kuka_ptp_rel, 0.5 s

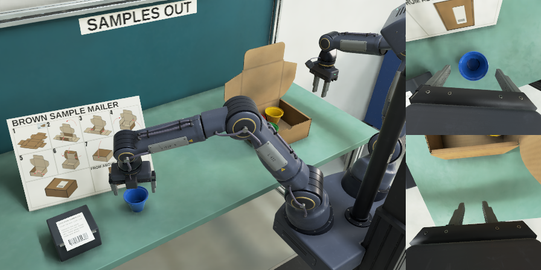R joints -14 14 -11 92 -18 76 -81, 441 -252 142, 0 0 -100, 100 -1 0, 40. L joints 43 23 -23 65 15 76 -92, 349 635 93, 23 -12 -97, -43 -90 0, 105. Torso joints 424. Base. Camera -478 917 923, 68 -44 -59, -53 -85 2

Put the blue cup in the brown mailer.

L: PTP_REL {A1 0.13, A2 1.55, A3 0.53, A4 2.63, A5 0.50, A6 -4.08, A7 -0.54}
L: GRIP(87.1)
